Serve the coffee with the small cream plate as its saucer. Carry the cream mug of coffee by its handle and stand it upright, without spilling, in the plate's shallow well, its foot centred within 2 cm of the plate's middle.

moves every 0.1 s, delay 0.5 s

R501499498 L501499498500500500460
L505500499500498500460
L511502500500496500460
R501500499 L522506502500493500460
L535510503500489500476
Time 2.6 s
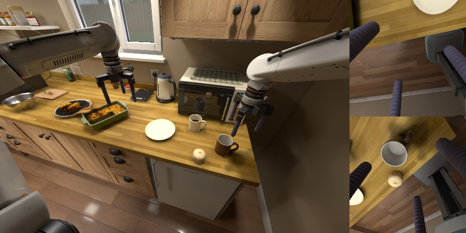C538 R571597350500600500596500472116e572498257 L436578382500600500596500472116e383529299

L544513505500487500500e527491517
L548514505501487500500e531492519
L548515506501488500500e534492519
L549515506501487500500e537493519
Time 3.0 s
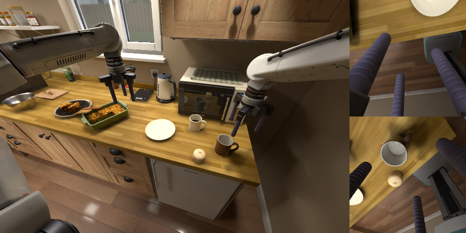C538 R572597350500600500596500472116e572498257 L439580382500600500597500476075e385528300

L549515505500487499500e538495519
L549515505500487499500e540497518
L549515506501487499500e542499517
L550515506501487499500e543502517
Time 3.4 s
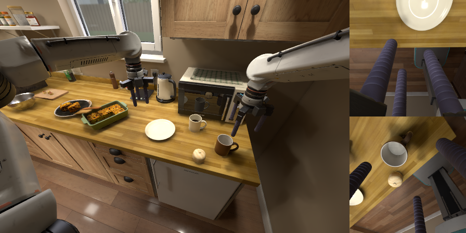C538 R571597350500600500596500472116e572498257 L461587385499600500600501497052e400522308

L550515506501488500500e544504516
L549515506501488500500e546506515
L549515506501487499500e547509513
L549515506501487499500e547513512
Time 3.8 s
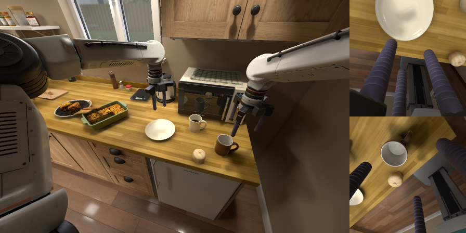C538 R571597350500600500596500472116e572498257 L482594388500600499598501518052e417520315

L549515506501487499500e548516511
L549514506501487499500e549519510
L549514506501488499500e550522508
L549515506501488499500e551527507
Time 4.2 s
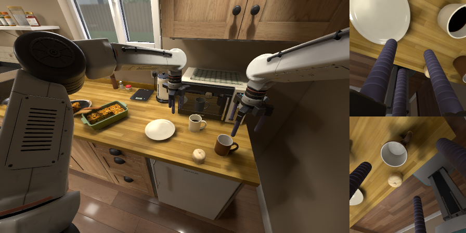C538 R571597350500600500596500472116e571498257 L504602391499600500593501536052e437522321

L546515506501487499500e549532506
L543514506501487500500e548537503
L534510505501489500500
L523506503501491499500
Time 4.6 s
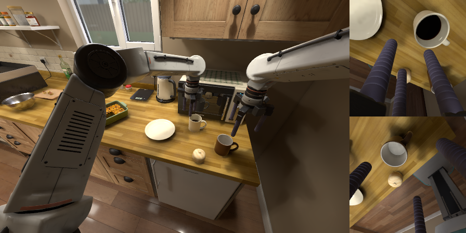C538 R571597350500600500596500472116e571497257 L526609394499600500584501554052e458529324

L511502501
L502500499501498499500
L498499499
L498498499500500500500
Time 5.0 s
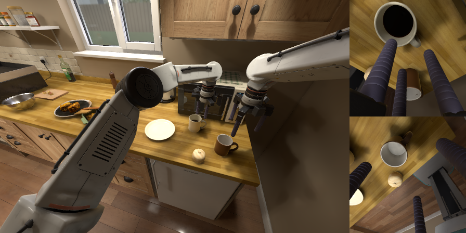C538 R571597350500600500596500472116e571497257 L544616397499600500573501568052e477542325

hold
hold
hold
hold
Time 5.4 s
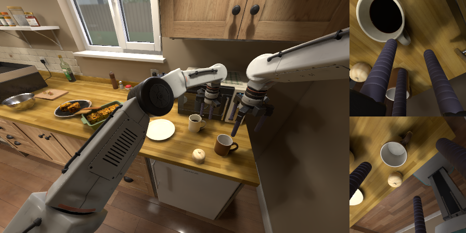C538 R571597349500600500596500472116e571497257 L548616398500600500569500572052e481545325

hold
L497498498
L496498497
hold
hold
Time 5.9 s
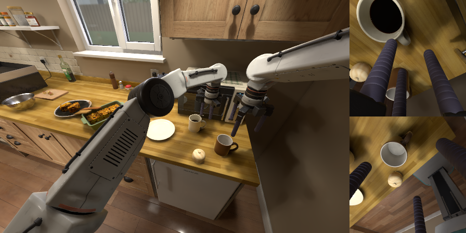C538 R571597350500600500596500472116e571497257 L548616398500600500569500572052e481545325

L499499499
hold
L499503498500501500500
L499509498500502500500
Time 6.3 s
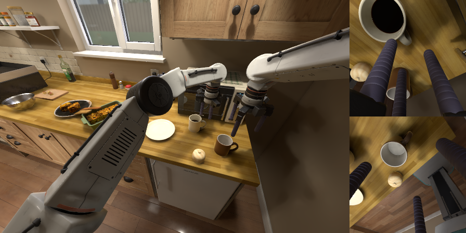C538 R571597350500600500596500472116e571497257 L547616397500600500569500572052e480544325

L499519499500503500500
L500529499500503500500
L500535499500502500500
L499536499
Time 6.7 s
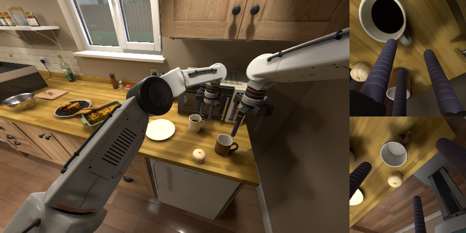C538 R571597350500600500596500472116e571497257 L547617397500600500570500572052e480544325

L499532498
L499526498
L499519499
L499513498
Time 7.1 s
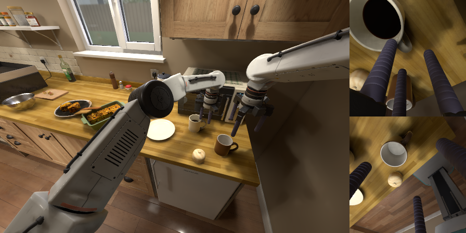C538 R571597350500600500596500472116e571497257 L548627397499600500572501569052e481547326

L499506498
hold
hold
L499498499500500499460
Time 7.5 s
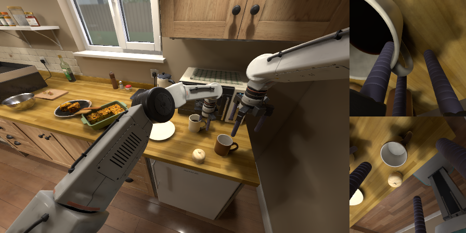C538 R571597350500600500596500472116e571497257 L548641397499600500573501569052e482554328

L499499499500500499460
L499499499500500500460
L499499498500500500460
L499499498501500500472
hold
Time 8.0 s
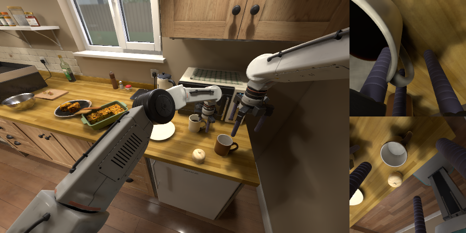C538 R571597350500600500596500472116e571497257 L548643397500600500573500569052e482554328

hold
hold
L499494498e500507503
L498488498500500500500
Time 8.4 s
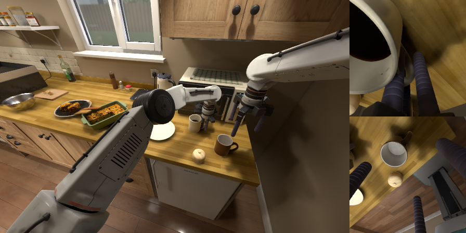C538 R571597350500600500596500472116e571497257 L548643398500600500573500569018e482554328

L496477500
L493469499
R499498498 L481466496
L468470495
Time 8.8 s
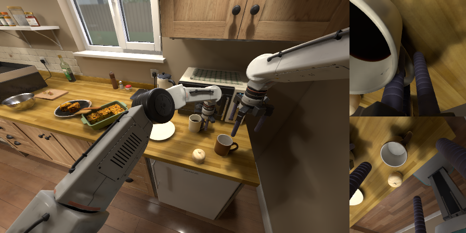C538 R571597350500600500596500472116e571497257 L548643397500600500573500569018e481554328

L457480496
L451492496e464481503
L450498496
L450498496
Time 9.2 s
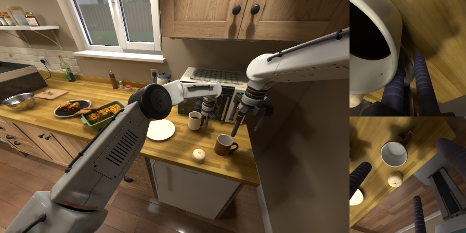C538 R571597349500600500596500472116e571497256 L546634397501600500573499569018e476546327

L451497495
L452497495e467491498
L453499495e467495499
L454502495e470497498
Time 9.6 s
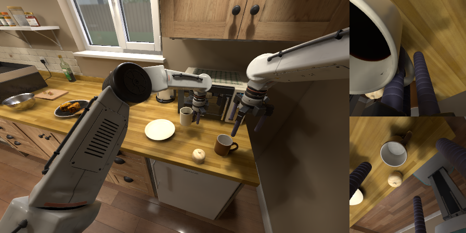C538 R571597350500600500596500472116e571497257 L530627396501600500573499569018e463536327

L462508496e478501500
L473513497
L486513498
L495508498
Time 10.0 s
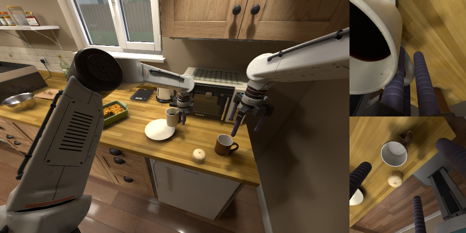C538 R571597349500600500596500472116e571497257 L509628394501600500573499569018e445528325

L499503498
L500499498
hold
L500497499501500502500
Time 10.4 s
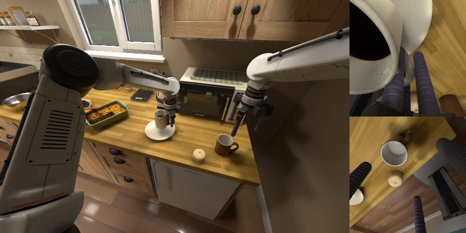C538 R571597350500600500596500472116e572498257 L491633393501600500573499569018e433528325

L500497499
hold
L500497498500500501500
hold
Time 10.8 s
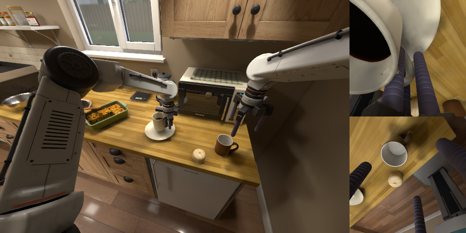C538 R571597350500600500596500472116e571497257 L490635393501600500573499569018e432528325

L500500499
L500504499
L501508498
L501511498
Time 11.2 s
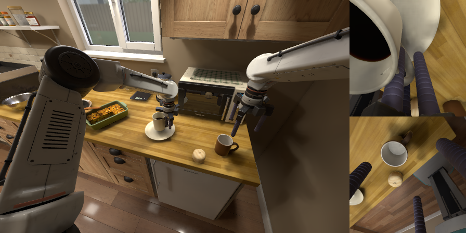C538 R571597350500600500596500472116e571497257 L491635393500600500573500569018e433528325

L500510499
L500506499
L500502499
hold
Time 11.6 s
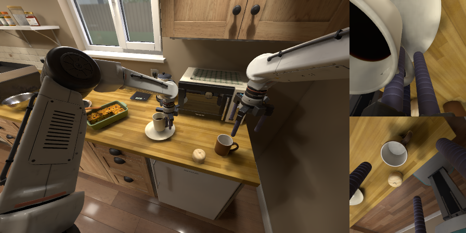C538 R571597350500600500596500472116e572497257 L491637393500600500573500569018e434529326

hold
hold
L500501498500500500525
hold
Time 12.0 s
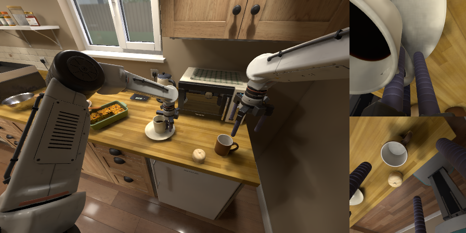C538 R571597350500600500596500472116e571497257 L491641393500600500573500569018e435530326

hold
hold
L500499499
hold
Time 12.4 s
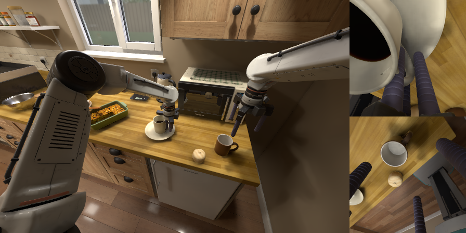C538 R571597350500600500596500472116e571498257 L491642393500600500573500569018e435530327

hold
hold
hold
hold
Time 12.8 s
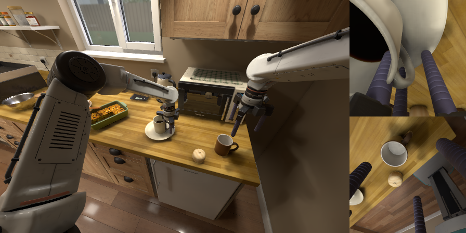C538 R571597350500600500596500472116e571498257 L491642393500600500573500569044e435530327

hold
L502499499
Le500506504
hold
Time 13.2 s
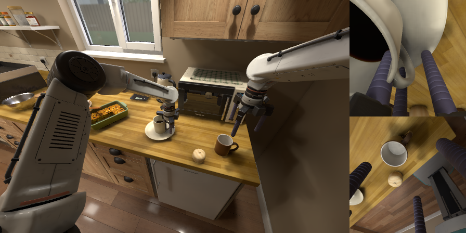C538 R571597350500600500596500472116e572498257 L491642393500600500573500569044e435530327

hold
hold
L500492499
L500484499
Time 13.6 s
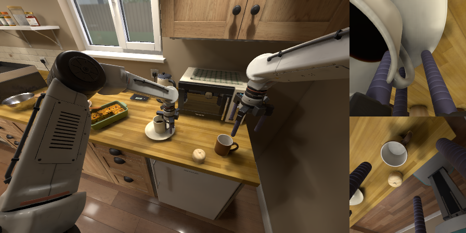C538 R571597350500600500596500472116e572497257 L491642393500600500573500569044e435531327

L500473499
L500463498
L500457497e496488491
L499457494
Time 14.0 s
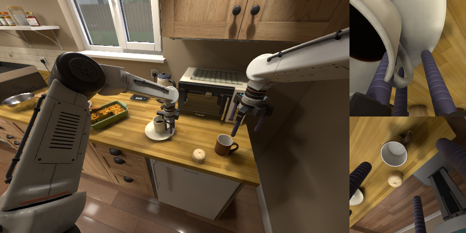C538 R571597350500600500596500472116e572498257 L491642393500600500573500569044e434531327

L496461487
L494467480
L494477481
L496486487
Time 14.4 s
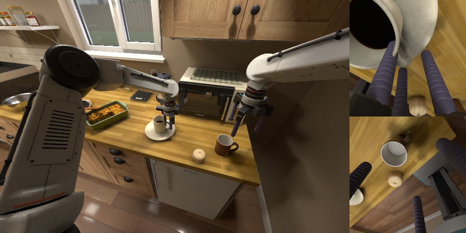C538 R571597350500600500596500472116e571498257 L491629393500600500573500569044e432525322

L498494493e496501500
Le498504503
hold
hold
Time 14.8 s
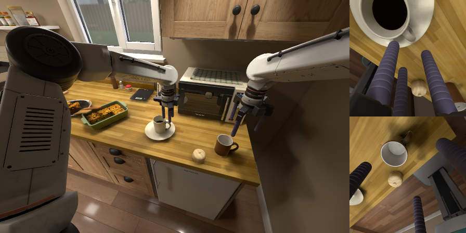C538 R571597350500600500596500472116e571498257 L490614388500600500573500569044e429518317

hold
hold
hold
hold
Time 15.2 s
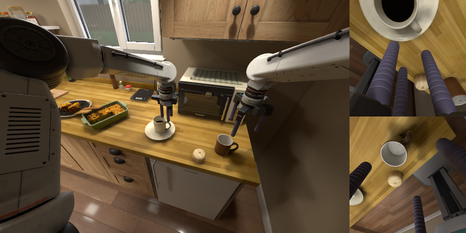C538 R571597350500600500596500472116e572498257 L489611385500600500573500569044e427516314

hold
hold
hold
hold
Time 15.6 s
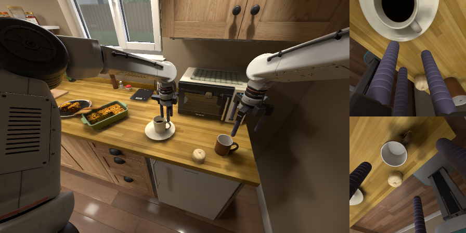C538 R571597350500600500596500472116e572498257 L488611385500600500573500569044e427516314

hold
hold
hold
hold
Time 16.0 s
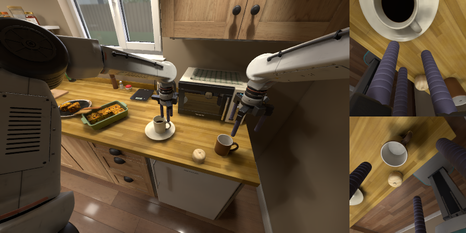C538 R571597350500600500596500472116e572498257 L489611385500600500573500569044e427516314

hold
hold
hold
hold
